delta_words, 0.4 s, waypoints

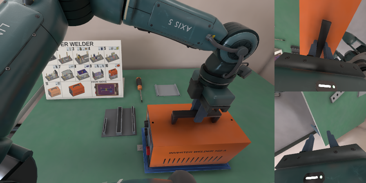R 476 227 55, 13 91 39, 6 -40 91, 43. L 174 297 239, -1 100 -1, 5 0 -100, 22. Base. Head 17 41. Camera 1297, 0 66 75, 100 0 0

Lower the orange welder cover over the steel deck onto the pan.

R right 0 tipaway 0 L left 2 down 2 near 1 tipright 1 close 22 B500500500
